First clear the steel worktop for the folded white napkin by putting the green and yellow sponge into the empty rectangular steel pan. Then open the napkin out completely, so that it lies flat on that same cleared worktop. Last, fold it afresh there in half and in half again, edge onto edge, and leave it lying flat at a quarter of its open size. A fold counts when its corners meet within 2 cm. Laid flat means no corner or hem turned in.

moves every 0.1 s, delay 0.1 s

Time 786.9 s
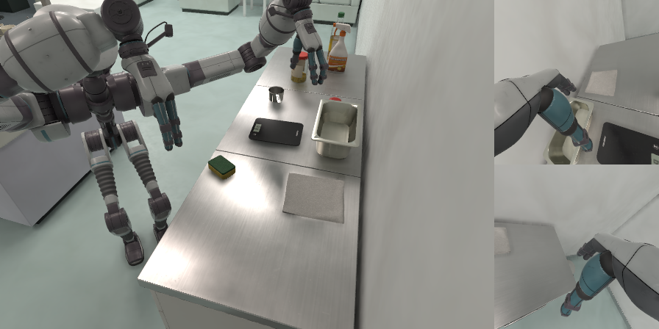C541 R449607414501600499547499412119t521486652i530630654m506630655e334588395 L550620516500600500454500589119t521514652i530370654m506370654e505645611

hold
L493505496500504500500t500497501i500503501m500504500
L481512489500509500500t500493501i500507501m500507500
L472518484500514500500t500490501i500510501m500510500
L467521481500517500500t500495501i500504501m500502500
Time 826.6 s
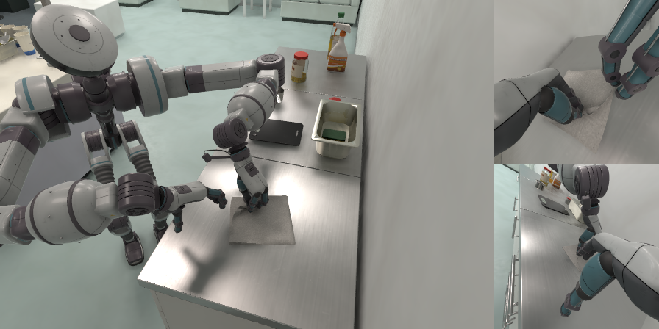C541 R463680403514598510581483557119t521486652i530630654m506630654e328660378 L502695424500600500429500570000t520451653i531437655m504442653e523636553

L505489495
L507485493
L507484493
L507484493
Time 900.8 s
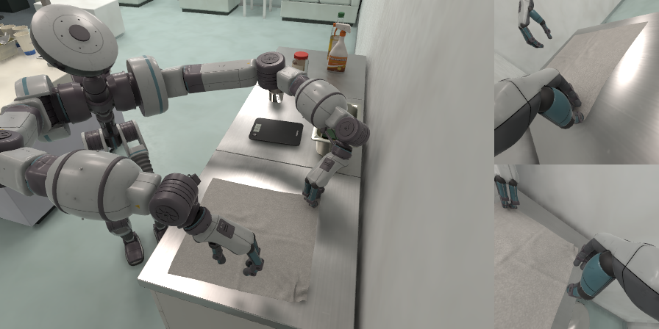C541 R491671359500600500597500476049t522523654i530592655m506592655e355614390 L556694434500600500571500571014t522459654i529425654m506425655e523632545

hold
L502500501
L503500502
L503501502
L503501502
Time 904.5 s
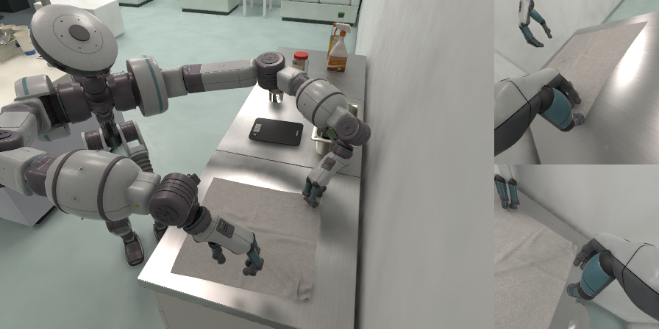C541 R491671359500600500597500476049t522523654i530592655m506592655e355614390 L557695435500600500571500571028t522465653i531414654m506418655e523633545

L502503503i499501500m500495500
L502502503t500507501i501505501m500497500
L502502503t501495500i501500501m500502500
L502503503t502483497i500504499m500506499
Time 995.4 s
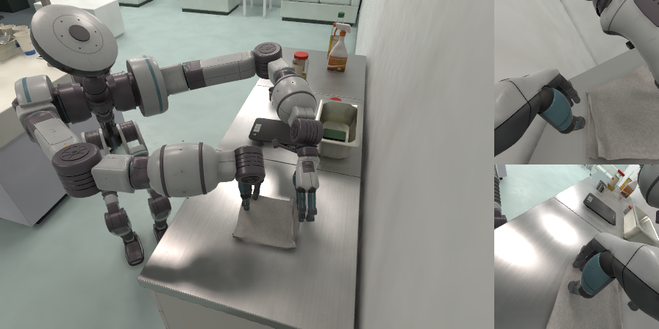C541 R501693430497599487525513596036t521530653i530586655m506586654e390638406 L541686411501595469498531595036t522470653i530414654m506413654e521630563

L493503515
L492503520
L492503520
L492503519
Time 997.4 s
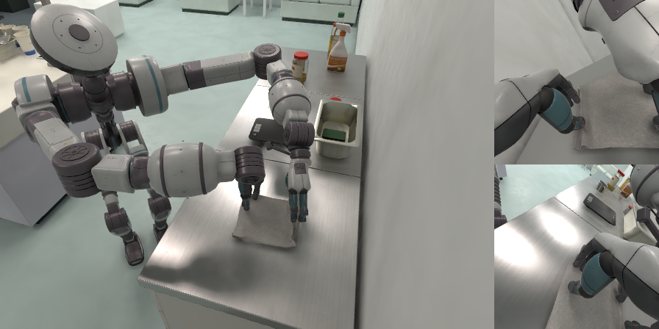C541 R501693430497599487525513596037t521530653i530587655m506586654e389638406 L536692415500595469498531595036t521470653i530414654m506413654e521633567

R500496499i500501501 L501501499
R500491499 L501494500
R501488500i500499500 L500488500
R500492501i500498499 L499489500
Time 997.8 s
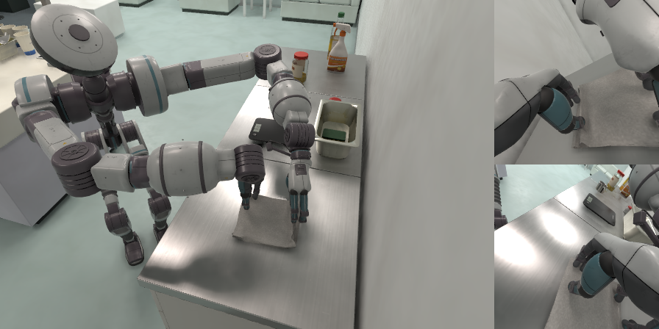C541 R501691429497599487525514596037t521530653i530588655m506586654e389637406 L537692414501595469498531595036t521470653i530414654m506413654e521633568

hold
hold
hold
hold
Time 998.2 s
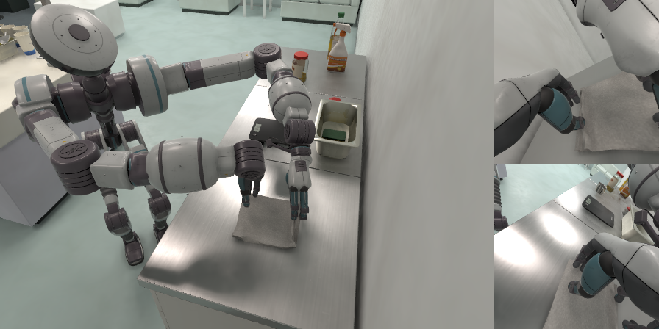C541 R501689430497599487525514596036t521530653i530586655m506586654e389636407 L536689414501595469498531595036t521470653i530414654m506413654e521632568

R500499500
L500499501
hold
hold
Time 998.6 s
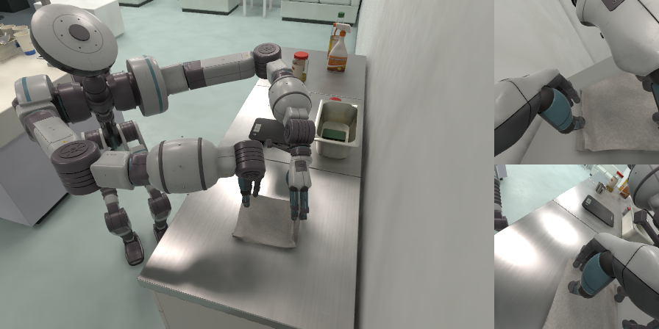C541 R501689430497599487525514596036t521530653i530586655m506586654e390636407 L537689415501595469498531595036t521470653i530414654m506413654e521632568

hold
R497498493501507499500t500496500i500504500m500504500 L497498485
R495495485502515499500t500492500i500507500m500507500e479496484 L494498472
R493494479503518498500t500490500i500510500m500510500e475493481 L495504476
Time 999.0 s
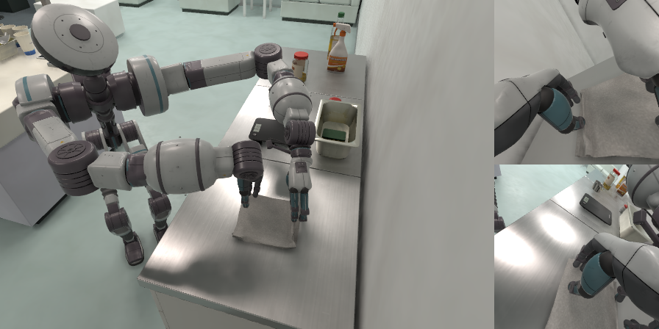C541 R500688428496599487532513594040t521528653i530588655m506588654e388636405 L536688411500595468498532595036t521470653i530414654m506413654e521631565

R493494480503518498500t500489500i500511500m500511500 L501512491
R494493483502517498500t500491500i500508500m500508500 L504512500
R495493483502517498500 L502507501
R494495481503518498500i500502500 L500503500500499500500
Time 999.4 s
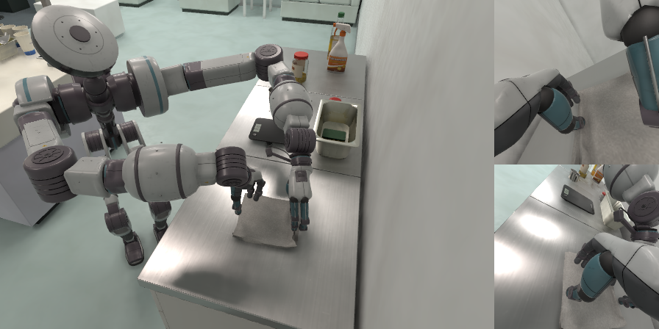C541 R498685420496600492556509582064t521516653i530600655m506600654e378634398 L536692407500595469498531595036t521470653i530414654m506413654e522630559

R494496481503518499500e479493488
R496497482503517499500e480491490 L500494500
R499497484502517498500 L500487498
R500499487501518498500 L497488484
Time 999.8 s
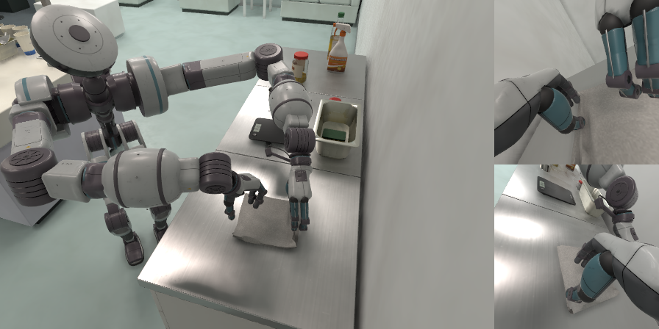C541 R495684412497600497576504565066t521514653i530601655m506601654e369631393 L536691406501595469497531595036t521470653i530414654m506413654e522629559

R500498489500518498500 L494494471
R500501488500517499500 L497505477
R501501490500517499500e489483498 L502511491
R503501492500518499500e490481499 L504511500
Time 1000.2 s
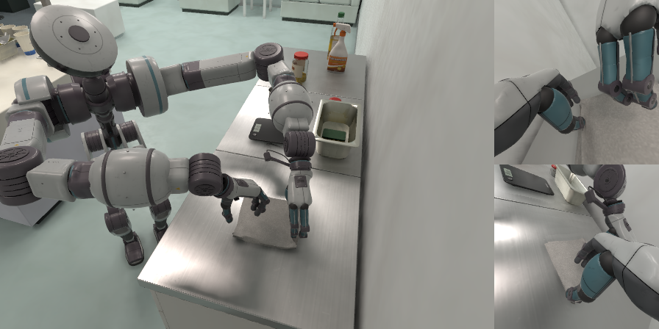C541 R496684407498600499591502542066t521514653i530601655m506601654e363627390 L535690398501595469497531595036t521470653i530414654m506413654e522626551

R503500492500518499500e492481501 L502507501
R502502490500518499500e494482502 L500504500
R502501489500517499500e496479504 L500500499
R503502491500517499500e498478506 L500494500
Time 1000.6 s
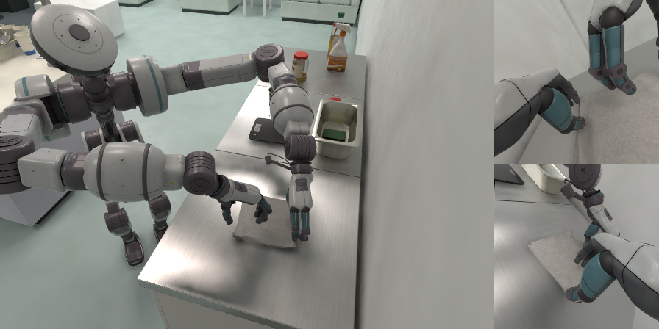C541 R497684403499600499599501516066t521514653i530601655m506601654e359619390 L535692398501595469497531595036t521470653i530414654m506413654e522627550

R504502492500518499500e499476508 L500486501
R503501491499518499500 L501480503
R502501490499518499500 L501481504
R502501490500518499500e505487507 L501489504
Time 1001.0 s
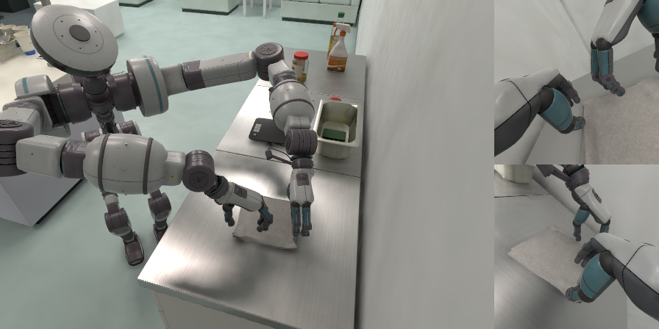C541 R498685399500600499599499490066t521514653i530601655m506601654e360609394 L536686398501595469497531595036t521470653i530414654m506413654e522626551

R504502490500517499500e504495504
R504503490500517499500e506501502 L500501499
R503502491499517499500e505501502
R501501495499511499500e503501501
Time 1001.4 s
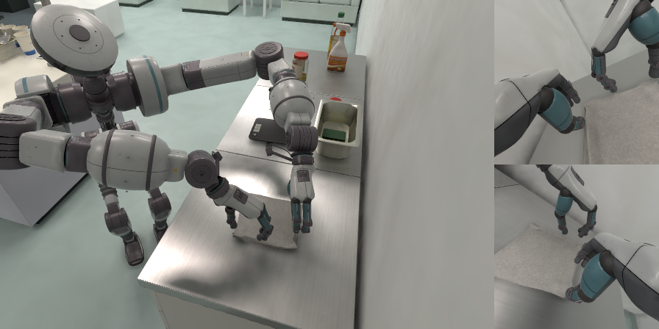C541 R500685395502600500593498464066t521514653i530601655m506601654e361606396 L536684399501595469497531595036t521470653i530414654m506413654e522625552

R500500499 L500499501
hold
hold
hold
hold
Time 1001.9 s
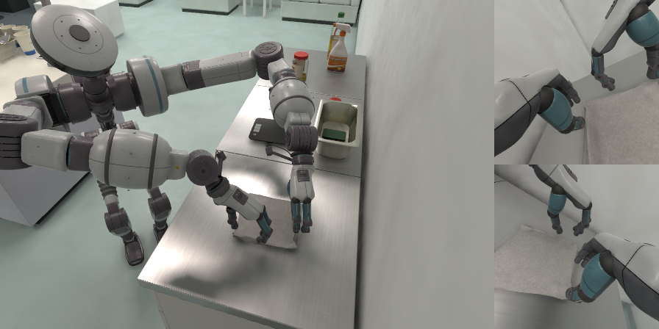C541 R500685394503600499591497458066t521514653i530601655m506601654e362606396 L536684399501595469497531595036t521470653i530414654m506413654e522625552

R502505501 L497498511500499497500
R503510501 L494496522501497494500
R502515501500501501500 L492493529500495493500
R500516500 L491493531500494492500
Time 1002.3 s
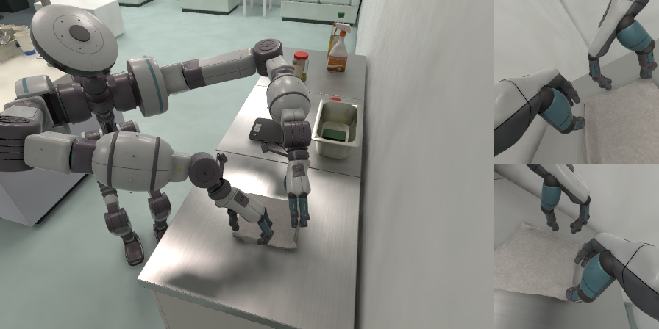C541 R501688394502600499591497458066t521514653i530601655m506601654e363608396 L534683405507595469496531595036t521470653i530414654m506413654e521624557

R500515499 L490495532501494492500
R500511499e501502500 L489497530502495492500
R500506500 L489499527502495491500
R500502501 L489500524502494491500
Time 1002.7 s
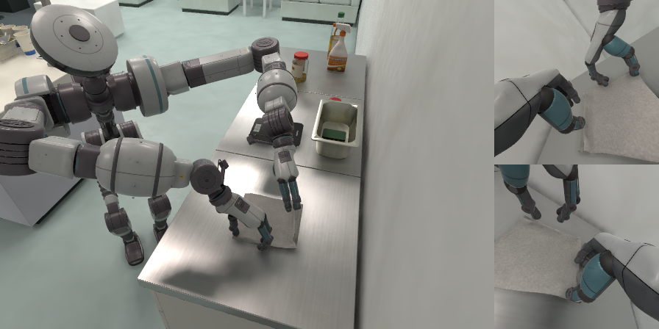C541 R501693394502600499590498457067t521514653i530601655m506601654e364610395 L531681419521593471492531595036t521470653i530414654m506413654e519627572

R500494500 L489502520502493491500
R502485499500499499500t501500500 L489503517502492490500
R513484496500496499500 L489504517503492490500
R523491494500494500500 L488504517503493490500
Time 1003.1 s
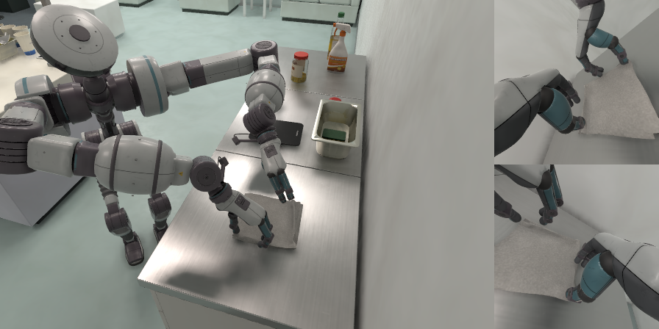C541 R502689393502600499591498459066t521514653i530601655m506601654e364609396 L527682428537590476486531594036t521470653i530414654m506413654e518632579

R518506494500496500500e515512504 L489505517503493490500
R507515496 L489506516503492490500
R500515498 L487505516502492489500
R499510500 L486504516502493489500e502502496
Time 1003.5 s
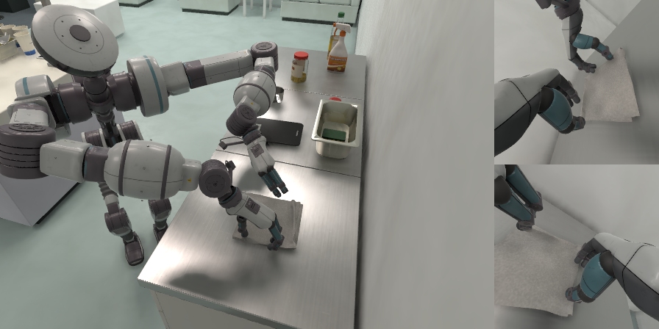C541 R508692391502600499593498463066t522514653i530601655m506601654e369614397 L522683435553583484480530593036t521470653i530414654m506413654e518634581

R499505500 L487505516503493490500
R500502500 L490506515503493491500
R500493499 L494504508
R503484499 L497502502501498498500
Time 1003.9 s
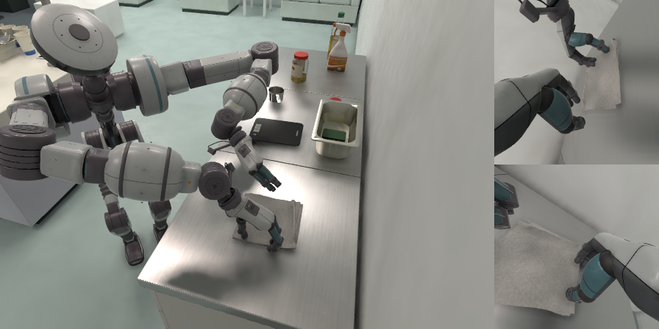C541 R507693392502600499593498463066t521515653i530601655m506601654e369615397 L518685443565575492475531592036t521470653i530414654m506413654e519634578

R514484497500498500500 L500500500
R524492496500497500500
R519506495500498500500
R508514497e507509502
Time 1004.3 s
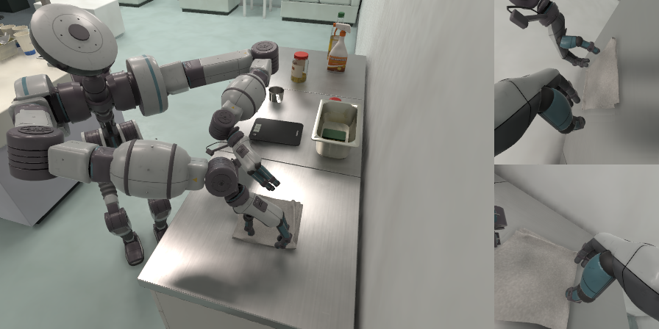C541 R514688390502600500594498466066t522515653i530601655m506601654e373617398 L518685443566575493475531592036t521470653i530414654m506413654e519633577

R499515497e502503500
R498510500e500503499 L499499500
R500505501e499503499
R500501500
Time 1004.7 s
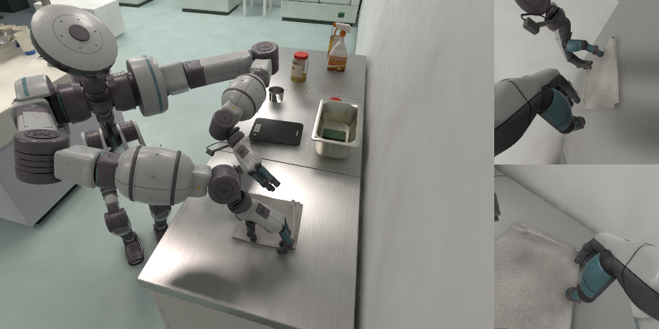C541 R514693390502600499594498466066t521515653i530601655m506601654e375620399 L518685443566575493475531592036t521470653i530414654m506413654e519633577

R500493499
R503484499 L500500500
R514483497500499499500e510509504 Le500500501
R524492496e521527507
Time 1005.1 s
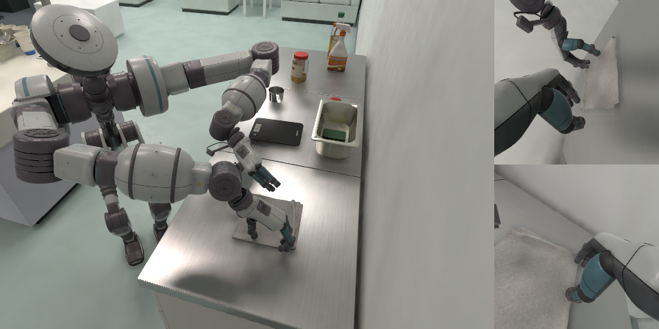C541 R515689389502600499594498466066t522514653i530601655m506601654e375619399 L518685443566575493474531592036t521470653i530414654m506413654e519633577

R519507497500499500500e516531504 L501501500
R508516497e505528498
R500515498e501521496
R498510499e500514497 L499498500
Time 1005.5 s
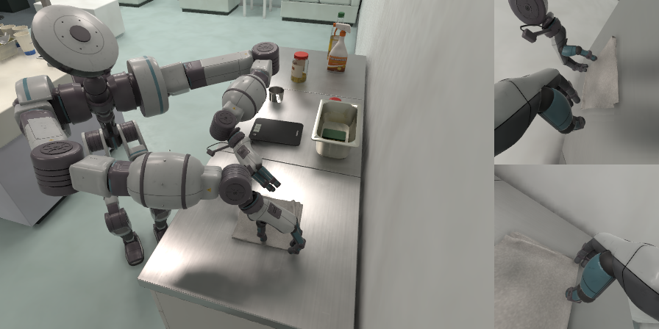C541 R522692388502600500594498467066t522514653i530601655m506601654e381631400 L518685443566575493474531592036t521470653i530414654m506413654e519634577

R499504500e499507498 L499499500
R500503501e501504499
R501493500e500503499
R501483500e500503499
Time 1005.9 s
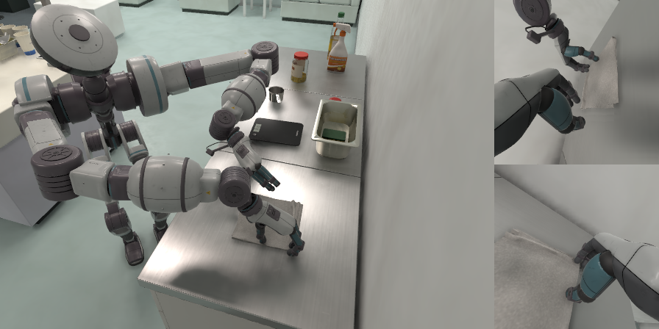C541 R521693388502600500594498467066t521515653i530601655m506601654e380635400 L518685443566575493474531592036t521470653i530414654m506413654e519633577

R499479500e498499499
R499479500
R500481500
R501485500
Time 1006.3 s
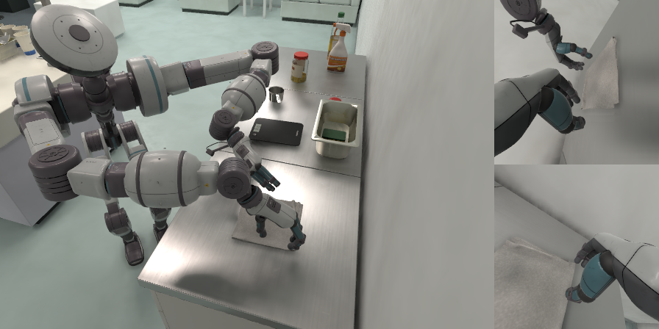C541 R521685388502600499594497467066t522515653i530601655m506601654e380634399 L518685443566575493475531592036t521470653i530414654m506413654e519633577

R501491500
R500497500
hold
hold
R493501497 L500500501499506498500
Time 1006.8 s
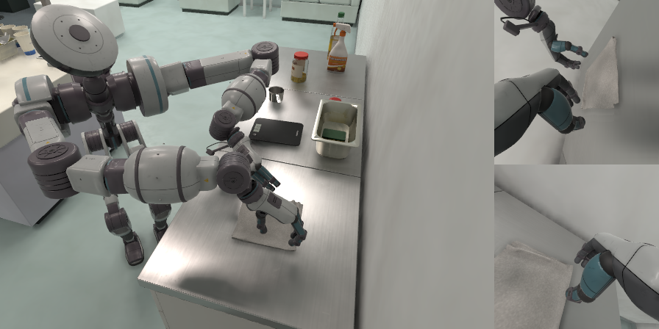C541 R521681388502600500594498467066t522515653i530601655m506601654e380632400 L518685443566575493474531592036t521470653i530414654m506413654e519633577

R485501495 L501500503499513497500
R481501494500499501500 L501500504499515496500
R480500494 L500500504499515496500
R480501493e482496489 L501501503499515496500
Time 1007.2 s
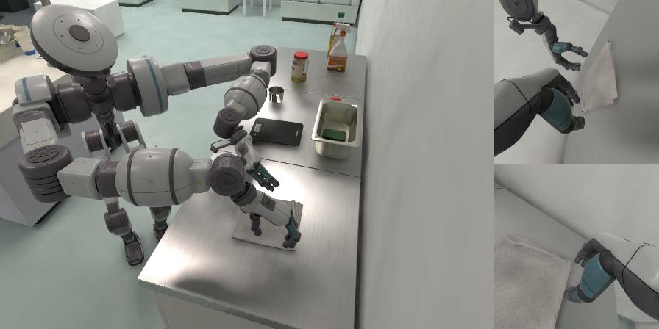C541 R516682386502600499595498468066t522515653i530601655m506601654e375632396 L518685443567572483489533594036t521470653i530414654m506413654e517641586

R481502493 L502501502499515497500
R481501494500499501500 L502500503499515497500
R480502495 L502501504499515497500
R481501494501499501500 L502501503499515496500
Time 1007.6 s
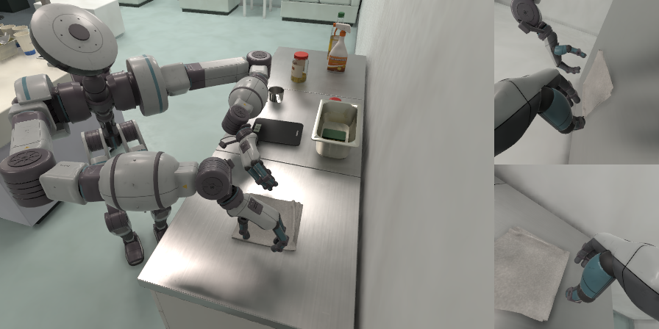C541 R508682383501600499595498469066t522515653i530601655m506601654e367632391 L518685443565568467512533594036t521470653i530414654m506413654e512652598

R481502493501499500500 L502500503499515496500
R481502493e481498491 L502500503499515497500
R481501494500499501500 L502500503498514497500
R483500495 L502501503499514497500
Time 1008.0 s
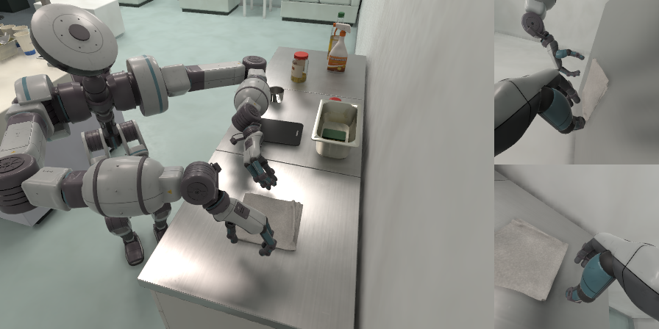C541 R499683380501600500595498470066t522515653i530601655m506601654e358632387 L519685444560564452534533588036t521470653i530414654m506413654e506660607

R487499496 L503500502499513497500
R492501497 L502500501499508498500
R498501499
L500500500500501500500
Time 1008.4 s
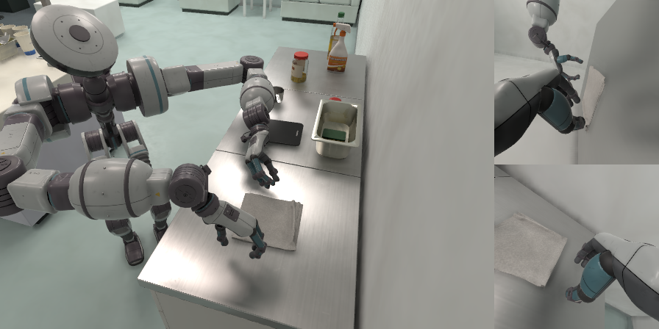C541 R493683379501600499596499471066t522515653i530601655m506601654e353632385 L519685445553561441550533580036t521470653i530414654m506413654e504661611

hold
hold
R500499509500492501500t500502500i500498500m500499500 L504498497502498503500
R500498518499484501500t500505500i500495500m500495500 L508496494504497507500
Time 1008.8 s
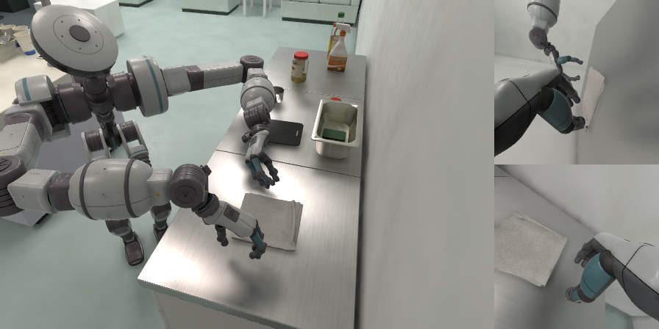C541 R494683379500600500596500471066t522515653i530601655m506601654e353632385 L519685445553561441551533579036t521470653i530414654m506413654e504661611

R500498522498482501500t500509500i500491500m500492500 L509495493504496508500
R500498522498482501500t500511500i500490500m500489500e504502501 L509496494504496508500
R500497522499482501500t500501500i500498500m500498500 L509496494504496509500
R500497522499482501500t500508499i500495499m500498499 L509495494504496509500
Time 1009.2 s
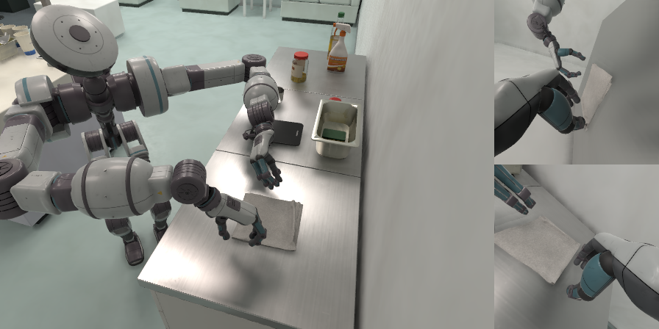C541 R494682387499600497600501495050t522522653i530593655m506593654e354634385 L523683442549570447543533584036t521470653i530414654m506413654e507657606

R500499522499482502500t499499500i500499500m500499500 L509496493504496508500
R501498521499482502500t500503500i500496500m500496500 L509496493504496508500
R501497521499483501500t500502501i500497501 L509496493504496508500
R500498521499483501500t500502500i500499500m500500501e511502504 L509497493504496508500
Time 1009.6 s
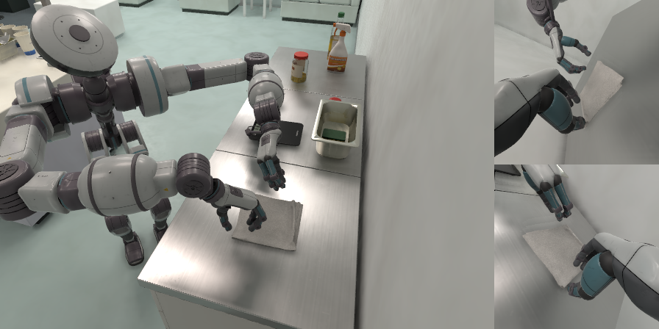C541 R494681396498600494597503522044t521525653i530590654m506590654e357637386 L526682440542578454534533588036t521470653i530414654m506413654e510652601

R501499522499482501500t501516497i500490498m500496499 L509498493504496509500
R502499521498482501500t500501500i500499500m500499500 L510499492504496509500
R503502521498482502500t500503500i500497500m500498500 L512500489503497509500
R504502521498482501500t499494501i500504501 L514501486501497509500
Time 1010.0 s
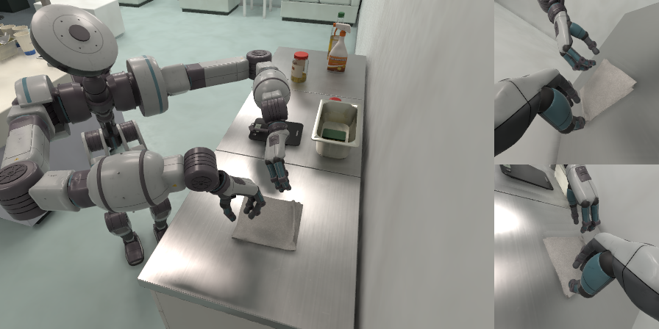C541 R494681406499600491588505547029t522535652i530583654m506587654e362639388 L530681437533586462524532592036t521470653i530414654m506413654e513647595

R505503521498483500500 L515503485501496509500
R506503521498483500500e517504509 L514504485501496509500
R507504520498482500500e518503510 L514504484501497509500
R508505520498482500500e519504511 L514505484501497509500
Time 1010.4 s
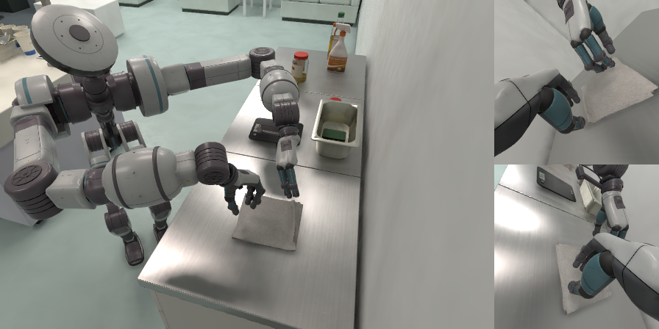C541 R496682415501599487572508569037t521530653i530586655m506587654e369641391 L535682431523591465515532594036t521470653i530414654m506413654e516642587

R508506520498483500500e521504512 L514505484501497509500
R508505520498483500500e520497513 L514504484501497509500
R508506520498482500500e520492514 L514505485501496509500
R508506519497482500500e519495514 L513505486500496508500
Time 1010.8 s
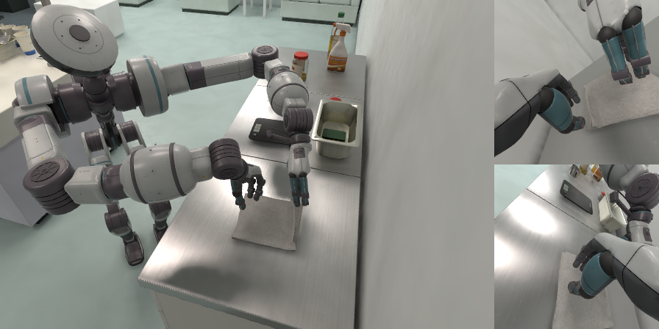C541 R500684423505599485552510585037t521529653i530587655m506587654e377642396 L541685424511594468506532595036t521470653i530414654m506413654e519637578

R508506520497483500500e518499514 L512505487500497507500
R507505518498484500500e518496514 L510503489500498506500
R505502511499490500500e512495510 L505501494500499504500
hold
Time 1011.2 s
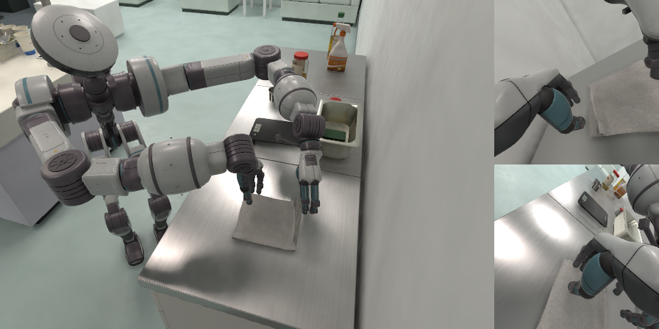C541 R503687431509598483528514595037t521529653i530587655m506587654e385640402 L546687418501595469498531595036t521470653i530414654m506413654e521634570

hold
hold
R502506506 L499507502
R504510512 L498513504
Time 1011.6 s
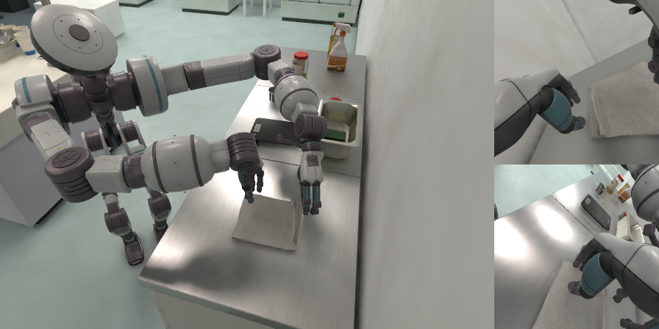C541 R504687432510598483525514596037t521529653i530587655m506587654e386640403 L546686418500595469498531595036t521470653i530414654m506413654e521634569

R503510511 L498512504
R501507506 L499508502
R500506502 L499506500
R500506500 L499506500
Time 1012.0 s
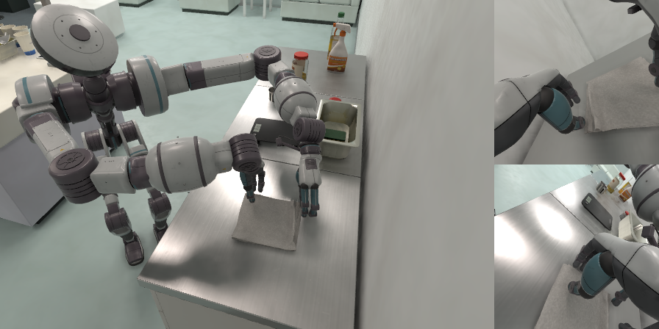C541 R505691436510598483525514596037t521529653i530587655m506587654e387642404 L545691419500595469498531595036t521470653i530414654m506413654e521635571

R500506500 L500506500
R500506500 L501505500
hold
hold
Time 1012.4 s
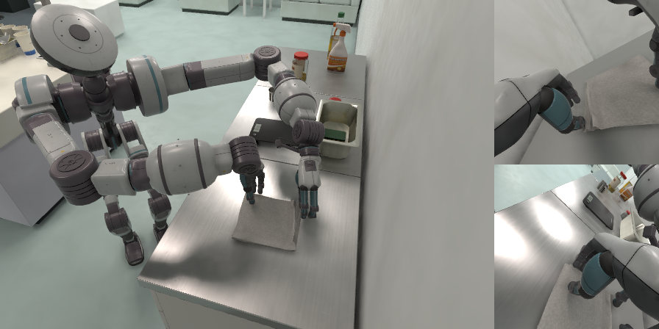C541 R505693437510598483525514596037t521529653i530586654m506587654e387644404 L545693419500595469498531595035t522469653i530414654m506413654e521636570

R501503499
Lt499502500
hold
R499502499
R498502499
R497502499 Lt499503501
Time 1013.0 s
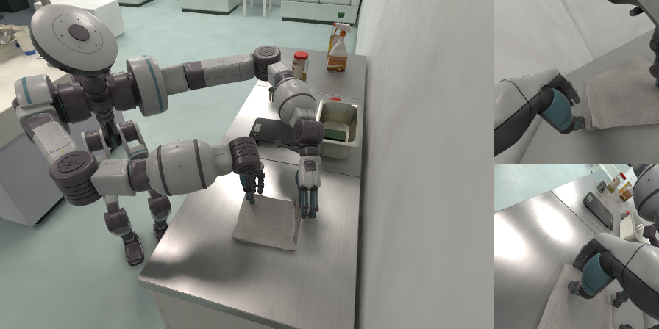C541 R505693437510598483525514596037t521529653i530586654m506587654e387644404 L545693419500595469498531595035t522469653i530414654m506413654e521635570

R497502499i500501500 L500504500
R497502499e496497497
R497502499
Ri501502501 Lt500504501
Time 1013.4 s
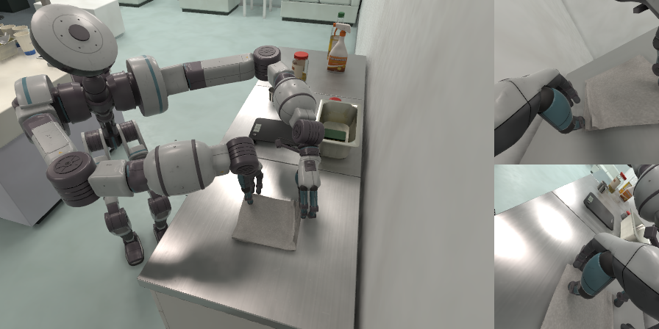C541 R503693436510598483526514596037t521529653i529586654m506587654e386643403 L545693419500595469498531595035t521469653i530414654m506413654e521636570

L501504499
hold
hold
R500497499 L501499500
R500492499 L500493500t500505500
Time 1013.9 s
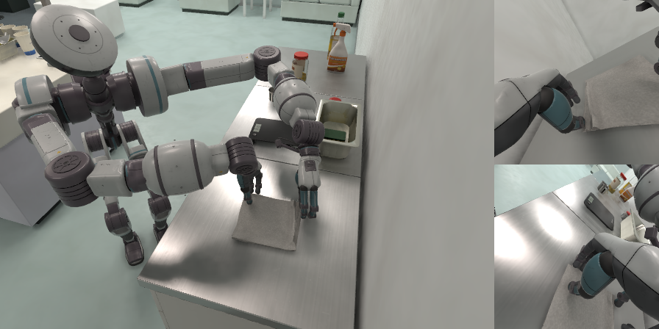C541 R503693436510598483526514596037t521529653i530586655m506587654e385643402 L545692419500595469498531595035t521469653i530414654m506413654e521636570

R500488499 L498488500t500504500
R499487498i500499499 L494486502t500499499
R497488492500500502500 L486487505t500497499
R494492484501501504500 L478490508t500497500
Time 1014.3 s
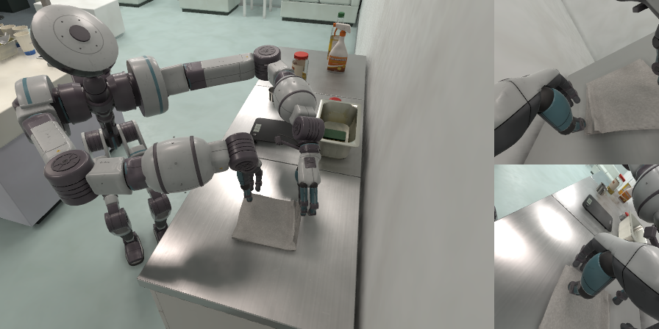C541 R503689436510598483525514596038t521529653i530588655m506587654e385641403 L544688419500595469498531595039t521474653i530414654m506413654e520635571

R492494478502501506500e501494501 L472493510
R490495473502501507500e500493501 L468492510e496507515
R491495475501501507500 L471493509
R493497481501501506500 L477495508
